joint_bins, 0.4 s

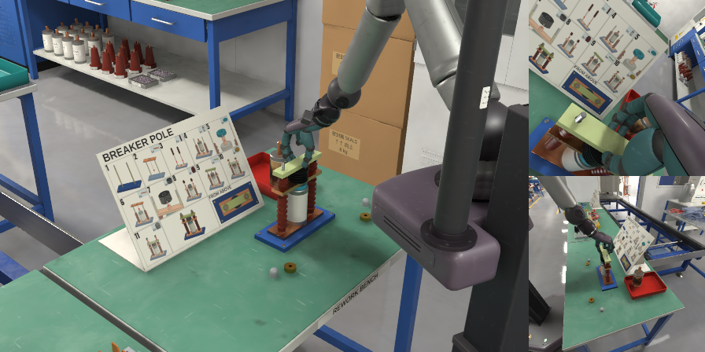R joints -4 44 2 109 -50 -14 33, 556 103 1002, 0 0 -100, 91 42 0, 27, tips 15 26 124, 24 67 125, 6 67 125, -10 43 56, -22 42 51. Torso joints 857. Camera -733 795 1756, 80 -37 -48, -42 -91 1

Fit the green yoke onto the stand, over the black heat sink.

125 131 124 127 132 125 125 35 127 112 133 129 135 130 128 136 131 128 128 128 128 128 128 128
